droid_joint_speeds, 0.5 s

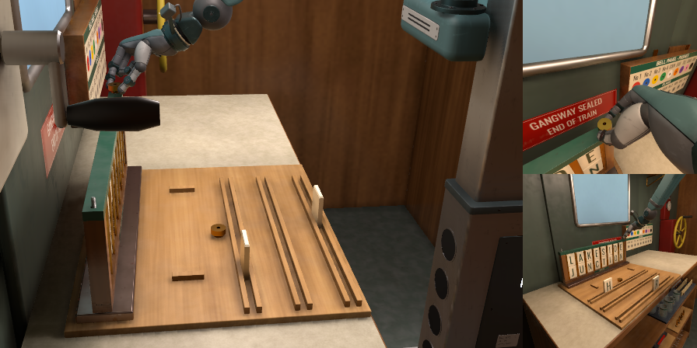R joints -82 66 75 -16 56, 136 758 208, -43 52 -74, 77 64 1, 10, tips 13 28 124, 16 62 126, 6 44 66. Torso joints 866. Base. Camera -1088 666 597, 89 -15 -43, -15 -99 3

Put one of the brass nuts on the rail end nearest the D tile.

[-0.04, 0.11, -0.76, 1.30, -1.71, 0.77, -0.004, -0.041, 0.007, -0.003, 0.046, 0.009, 0.000, 0.000, 0.009, 0.000, 0.000, 0.000, 0.000]
